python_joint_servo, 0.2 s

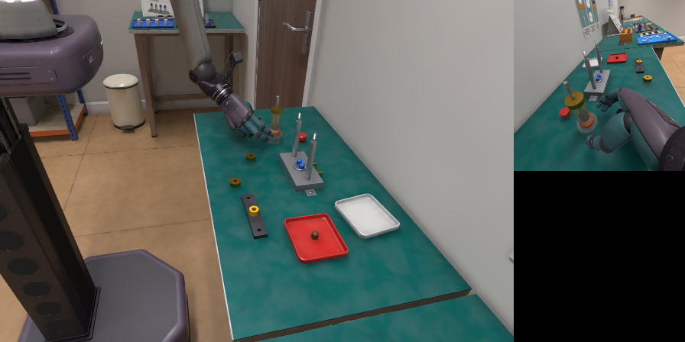R joints -42 77 -8 96 95 -50 52, 536 105 40, 73 -3 -68, -4 -100 0, 58, tips 15 10 124, 24 83 125, 6 83 125, -10 40 66, -21 39 59. Torso joints 820. Base. Camera 306 -677 485, 21 78 -59, 97 -23 5
arm.servo_j([-0.741, 1.345, -0.143, 1.669, 1.654, -0.865, 0.899])
arm.gripper.move(0.058)
arm.move_thumb(0.015, 0.010, 0.124)
arm.move_index(0.024, 0.083, 0.125)
arm.move_middle(0.006, 0.083, 0.125)
arm.move_ring(-0.010, 0.040, 0.066)
arm.move_little(-0.021, 0.039, 0.059)
torso.move(0.820)
base.move(0.000, 0.000, 0.000)

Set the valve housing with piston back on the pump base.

arm.servo_j([-0.712, 1.399, -0.147, 1.586, 1.654, -0.858, 0.865])
arm.gripper.move(0.046)
arm.move_thumb(0.015, 0.016, 0.124)
arm.move_index(0.024, 0.077, 0.125)
arm.move_middle(0.006, 0.078, 0.125)
